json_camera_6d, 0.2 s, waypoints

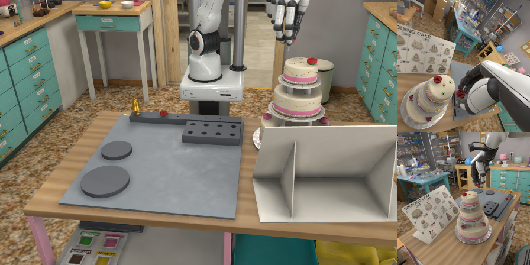R 290 -306 1187, 1 86 50, -63 40 -67, 23, tips 21 44 177, 34 89 178, 9 88 177, -15 61 80, -31 59 72. Base. Camera 694, -2 -87 -50
{"arm": {"position": [0.290, -0.306, 1.187], "rotation": [0.777, 0.308, -0.548, -0.629, 0.396, -0.669], "gripper": 0.023, "thumb": [0.021, 0.044, 0.177], "index": [0.034, 0.089, 0.178], "middle": [0.009, 0.088, 0.177], "ring": [-0.015, 0.061, 0.080], "little": [-0.031, 0.059, 0.072]}, "base": [0.000, 0.000, 0.000]}

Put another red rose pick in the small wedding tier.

{"arm": {"position": [0.320, -0.307, 1.176], "rotation": [0.772, 0.306, -0.557, -0.636, 0.392, -0.665], "gripper": 0.008, "thumb": [0.023, 0.053, 0.174], "index": [0.033, 0.083, 0.177], "middle": [0.008, 0.084, 0.176], "ring": [-0.015, 0.061, 0.079], "little": [-0.031, 0.059, 0.072]}, "base": [0.000, 0.000, 0.000]}
